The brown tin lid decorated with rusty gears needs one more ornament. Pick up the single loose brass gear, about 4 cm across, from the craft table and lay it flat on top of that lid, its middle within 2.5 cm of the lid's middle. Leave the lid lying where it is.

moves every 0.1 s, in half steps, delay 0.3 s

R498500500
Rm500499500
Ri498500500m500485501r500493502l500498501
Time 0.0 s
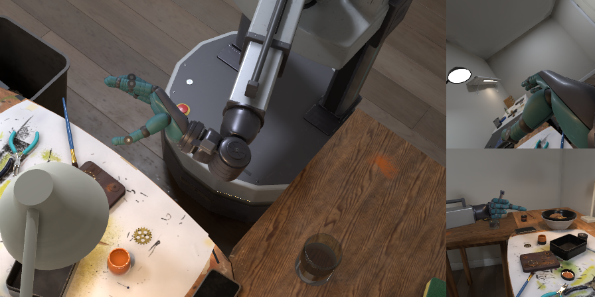C557 R490782443402501481482461591093t515490622i521603619m504605623r487605619l472601598e551795453

Ri496500500m500461494r500464501l501481507
Ri495500500m501443477r501442485l504457503
Rm502450466r503440464l509440482
Rm502472471r504463462l509453467
Rr503485473
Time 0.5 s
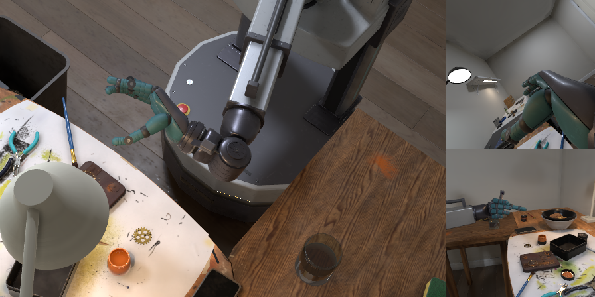C557 R490782443402501481482461591085t515490622i518603619m504577621r487582623l472590604e551795453

Rm501497494l502495488
Rr500499495l502498494
R500502494506494494500t500504500i500497501r500500497
R506502484514484484500t500508500i499494502
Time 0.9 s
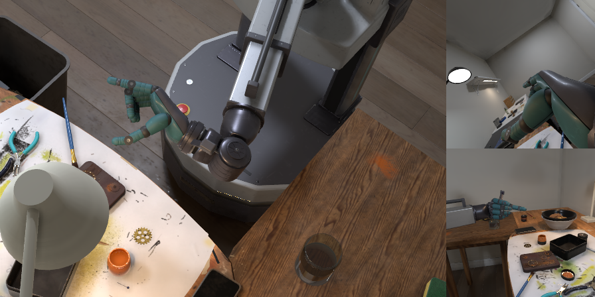C557 R490782443402501481482461591065t515490622i516603619m506537588r491532582l481534575e551795453

R515506474521478479500t500510500i499491503
R519510467523478479500t500510499i499490502
R521514463523478479500t500510496i500490497
R519516461523476479500t500511489i500490491
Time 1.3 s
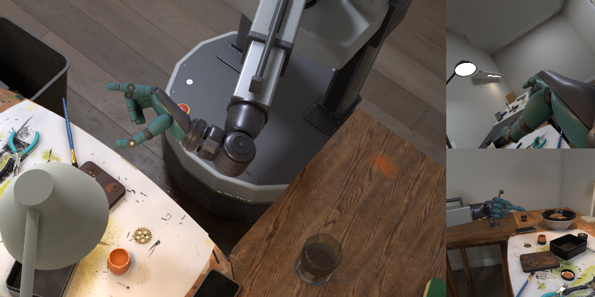C557 R491782440404510474473457586057t515496622i515599620m507536587r491532578l482532571e553793454

R519520463523476479500t500510487i501490486
R519522465523476479500t501509489i501491487
R515526466523476479500i501496493
R513530468523478479500t500502499i500500499
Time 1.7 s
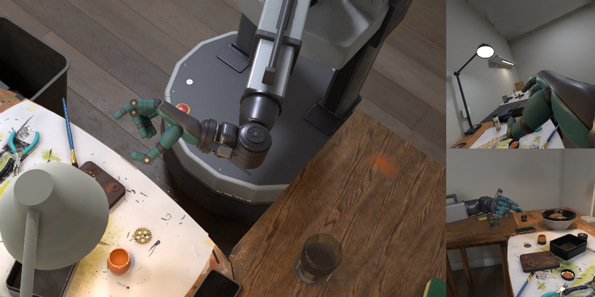C557 R497787431413530462451449571036t515510615i515585616m507536587r491532578l482532571e559790457

R513532470521478479500t500506499i501495498m500499498r500499498l501500499
R513534470521476477500t500502499i500499499m499500500r500499500l500501500
R511536474523476477500t500503499i500497499m500500499r500500499l501500500
R509538476523476479500t500499499i500501500m500501501r500500501l500500501
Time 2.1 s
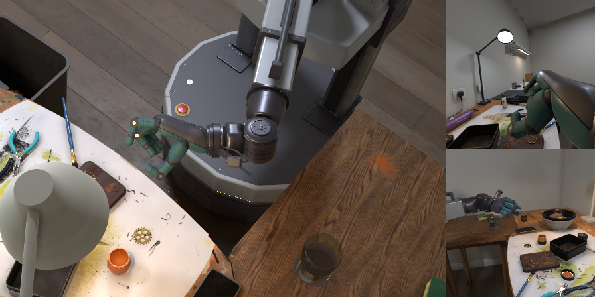C557 R501794423426551456433448552026t516517607i516579607m507536587r491532578l482532570e562787458

R507540478523478479500
R505542480523478477500m500500501
R505544482523478477500r500500499
R505544482521476479500
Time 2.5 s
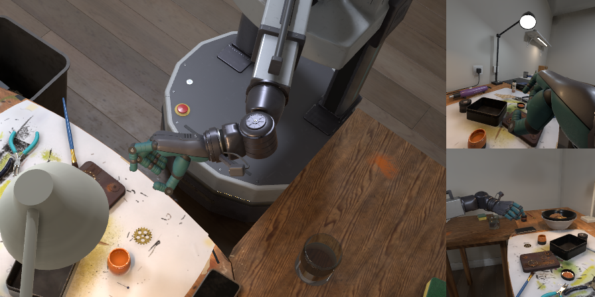C557 R504803417444569454417453530022t516520606i516577605m506536586r492531578l482532570e561785459

R502544484521476479500
R500546486523478477500
R498540488523478477500
R498530492523478479500
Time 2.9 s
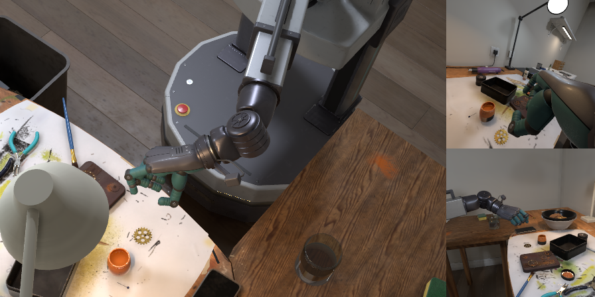C557 R507813413464584460407464508023t516519606i516577605m506536587r492531578l481532571e557784459

R498516496516482484500
R498506498
hold
hold
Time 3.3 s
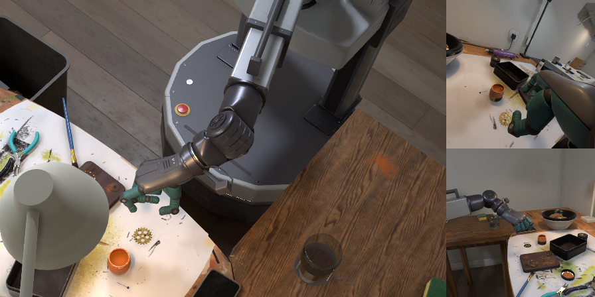C557 R508822411484594471403480488023t516519606i516577605m506536587r492531578l481532571e550783457

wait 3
R496500502
hold
R496500500
hold
hold
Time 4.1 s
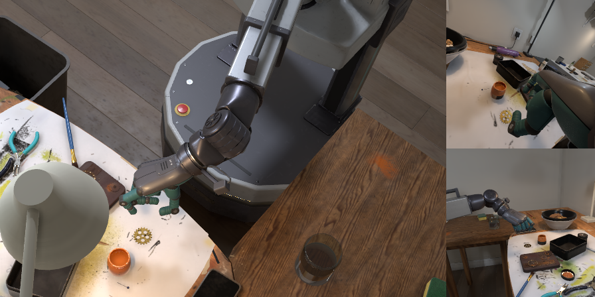C557 R507822411486595472403482486023t516519606i516577605m506536587r492531578l481532571e548783457

R496526496510500494500
R494552490522500491500
R494562488526500491500
R496560492524500491500
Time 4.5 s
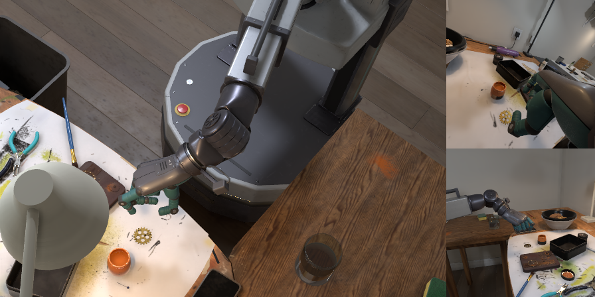C557 R507822411486595471403482486023t516519606i516577605m506536587r492531578l481532571e548783457

R498552496524500491500
R498544496522500491500
R498538498514500494500
R496532500
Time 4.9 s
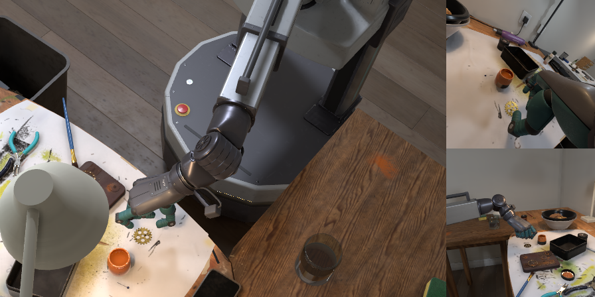C557 R507835410493599489402491483023t516519606i516577605m506536587r492531578l481532571e544789448

R498516500
R498508500
hold
Rt501499501
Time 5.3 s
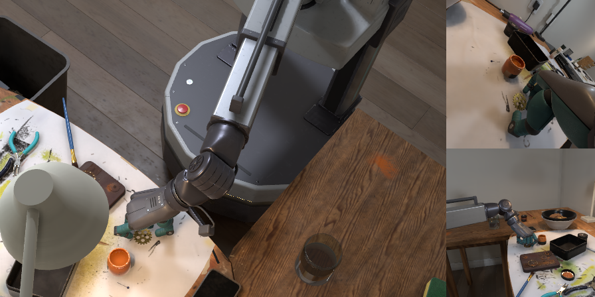C557 R507843409497600499402497483023t516519606i516577605m506536587r492531578l481532571e543794442

Rt501501500i500498500
Rt501504499i500495500
R496508500t502508499i501492500
Rt502510499i501493500
Rt501503499i500498499m500500499l501500500
Rt501504498i501495498m500499496r500499496l501500497
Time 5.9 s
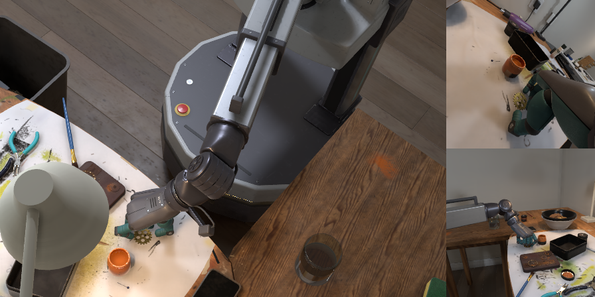C557 R507843410498600500402498483020t516520605i517575605m506536587r492531578l481532571e542794442

Rt501506498i501493497m500498496l502499496
Rm500498496r500499496
R498502500t501507498i501492498m500498496r500499496l502500496
R498496500m500498496r500499496l502500496
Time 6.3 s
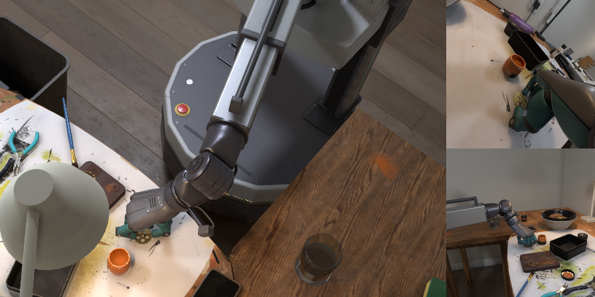C557 R507844410497600500402497483012t517526603i517570604m506536586r492531577l482532570e542794442

R498488500t501507498m500499496r500499496l501499496
R498478500t500508498i501491497m500499496r500499496l501499496
R498472502t500508497m500499496r500499496l500499496
R494464504i502491496m500499496r500499496
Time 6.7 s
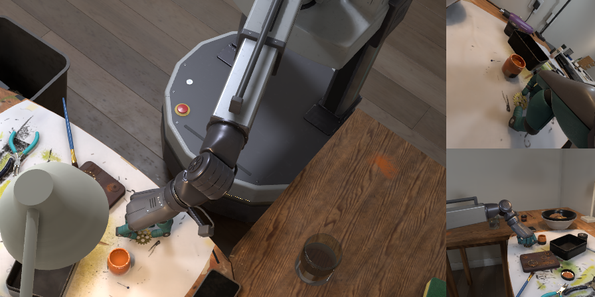C557 R507844410497600500402497483010t517527604i517569605m507533580r492530573l483531564e542794442

R492458506m500499496r500499496l500501498
R494472504
R496490502m500500497r500500497l501501499
hold
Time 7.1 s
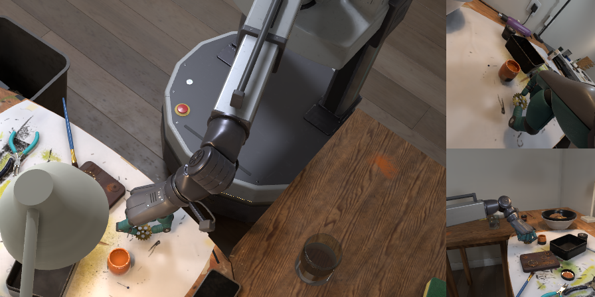C557 R506838410497600500402497483009t518527604i517569605m507532575r492528568l483530559e542789443

R498500500
R496500502500502500500m500501498r500501498
R480492513500506500500
R457486529500508498500
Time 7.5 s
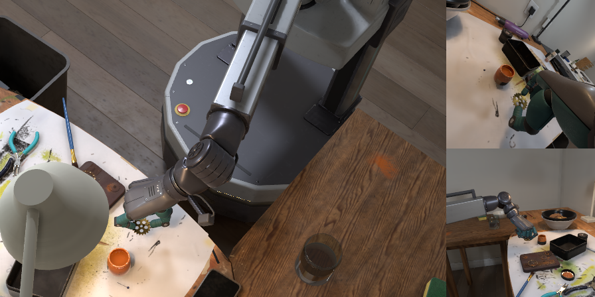C557 R506834410497600500402497483009t518527604i518569605m507532572r492528566l483531557e542786443

R437486544500510498500
R422492554500512500500
R418506558500512500500
R424518554500512500500
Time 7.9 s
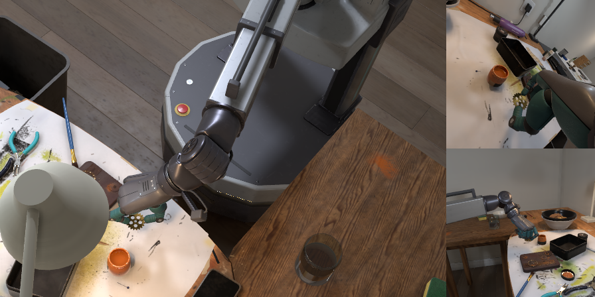C557 R501832413497600500401497486009t518527604i518569605m507532570r493529565l484531557e538784445

R445530538500512502500
R465536523502510502500
R484532510502506500500
R496522502500502500500
